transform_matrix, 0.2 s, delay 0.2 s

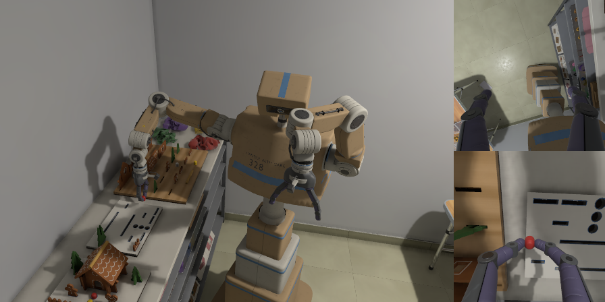R 273 -546 67, 0 0 -100, 96 29 0, 14, tips 0 -15 146, 0 15 146. L 398 187 400, 0 0 -100, 0 -100 0, 126, tips 0 75 146, 0 -74 147. Base. Camera 1235 372 1094, -76 -39 -51, -47 88 3
right matrix: -0.293 0.956 0.001 0.273 0.956 0.293 -0.001 -0.546 -0.001 0.000 -1.000 0.067; gripper: 0.014; thumb: 0.000 -0.015 0.146; index: 0.000 0.015 0.146
left matrix: 1.000 0.000 -0.002 0.398 0.000 -1.000 0.002 0.187 -0.002 -0.002 -1.000 0.400; gripper: 0.126; thumb: 0.000 0.075 0.146; index: 0.000 -0.074 0.147
base: 0.000 0.000 0.000

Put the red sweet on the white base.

right matrix: -0.294 0.956 0.000 0.274 0.956 0.294 -0.002 -0.545 -0.002 0.000 -1.000 0.068; gripper: 0.000; thumb: 0.000 -0.007 0.142; index: 0.000 0.002 0.142
left matrix: 1.000 0.000 -0.002 0.399 0.000 -1.000 0.002 0.187 -0.002 -0.002 -1.000 0.400
base: 0.068 0.031 0.000
